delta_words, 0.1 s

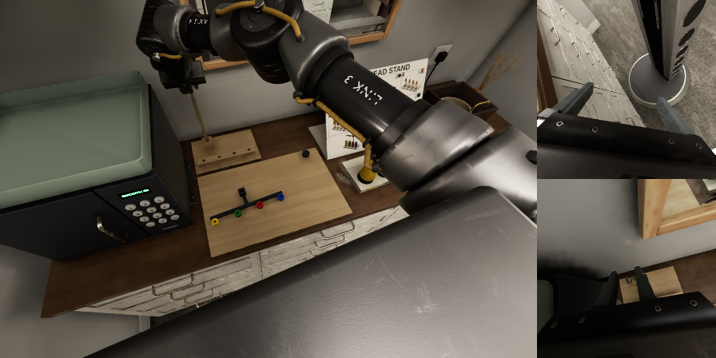R -246 429 622, -17 77 62, 97 0 26, 29. L -214 710 -77, 64 75 17, -39 51 -77, 110. Base. Head -22 57. Camera 1620, 0 84 54, 100 0 0

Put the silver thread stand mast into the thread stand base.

R left 2 down 37 away 1 tipaway 1 cw 1 L left 1 E501500
